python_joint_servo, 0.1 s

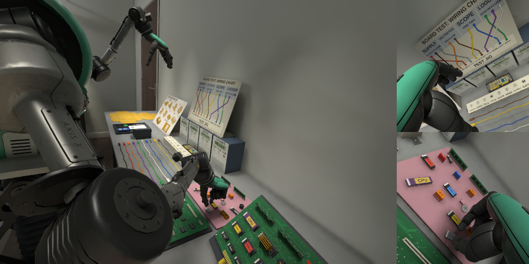R joints 21 56 -50 110 25 -50 44, 445 -216 45, 0 -2 -100, 98 20 0, 2, tips 15 34 123, 16 58 124, 6 44 73, -10 40 65, -21 39 59. L joints 73 54 -28 114 67 -111 38, 450 264 498, 0 0 -100, -100 0 0, 96, tips 15 12 123, 21 -106 124, 4 -106 125, -13 -107 122, -28 -104 102. Torso joints 341. Base. Camera 79 -610 478, 56 77 -31, 82 -57 9
right.servo_j([0.373, 0.984, -0.868, 1.914, 0.432, -0.869, 0.760])
right.gripper.move(0.002)
right.move_thumb(0.015, 0.034, 0.123)
right.move_index(0.016, 0.058, 0.124)
right.move_middle(0.006, 0.044, 0.073)
right.move_ring(-0.010, 0.040, 0.065)
right.move_little(-0.021, 0.039, 0.059)
left.servo_j([1.280, 0.941, -0.485, 1.982, 1.161, -1.945, 0.667])
left.gripper.move(0.096)
left.move_thumb(0.015, 0.012, 0.123)
left.move_index(0.021, -0.106, 0.124)
left.move_middle(0.004, -0.106, 0.125)
left.move_ring(-0.013, -0.107, 0.122)
left.move_little(-0.028, -0.104, 0.102)
torso.move(0.341)
base.move(0.000, 0.000, 0.000)

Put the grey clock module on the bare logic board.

right.servo_j([0.369, 0.949, -0.878, 1.871, 0.405, -0.863, 0.762])
right.gripper.move(0.009)
right.move_thumb(0.015, 0.029, 0.124)
right.move_index(0.014, 0.064, 0.125)
right.move_middle(0.006, 0.043, 0.073)
right.move_ring(-0.010, 0.040, 0.066)
right.move_little(-0.021, 0.039, 0.060)
